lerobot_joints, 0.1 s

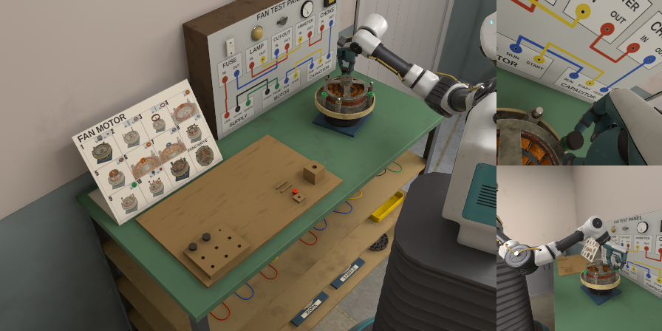R joints 31 50 81 28 -80 28, 507 -607 155, -1 0 -100, 79 -62 0, 15, tips 15 25 124, 15 68 125, 7 44 70, -10 40 64, -22 40 58. Torso joints 344. Base. Camera 94 905 1098, 36 -65 -67, -89 -45 -4
{"j1.pos": 30.5, "j2.pos": 49.5, "j3.pos": 81.0, "j4.pos": 27.8, "j5.pos": -80.2, "j6.pos": 28.5, "grip.pos": 16, "thumb_x.pos": 14.9, "thumb_y.pos": 25.5, "thumb_z.pos": 124.2, "index_x.pos": 15.3, "index_y.pos": 67.8, "index_z.pos": 124.9, "middle_x.pos": 6.7, "middle_y.pos": 43.7, "middle_z.pos": 69.7, "ring_x.pos": -9.5, "ring_y.pos": 39.8, "ring_z.pos": 63.8, "little_x.pos": -21.9, "little_y.pos": 40.3, "little_z.pos": 57.9, "t1.pos": 344.5, "forward.pos": 0.0, "left.pos": 0.0, "turn_left.pos": 0.0}

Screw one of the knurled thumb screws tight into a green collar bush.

{"j1.pos": 30.1, "j2.pos": 55.5, "j3.pos": 77.9, "j4.pos": 48.5, "j5.pos": -73.9, "j6.pos": 3.9, "grip.pos": 16, "thumb_x.pos": 14.3, "thumb_y.pos": 25.2, "thumb_z.pos": 124.2, "index_x.pos": 15.2, "index_y.pos": 67.7, "index_z.pos": 124.9, "middle_x.pos": 6.7, "middle_y.pos": 43.8, "middle_z.pos": 71.1, "ring_x.pos": -9.5, "ring_y.pos": 39.7, "ring_z.pos": 65.8, "little_x.pos": -20.9, "little_y.pos": 39.3, "little_z.pos": 59.9, "t1.pos": 344.5, "forward.pos": 0.1, "left.pos": 0.0, "turn_left.pos": 0.0}
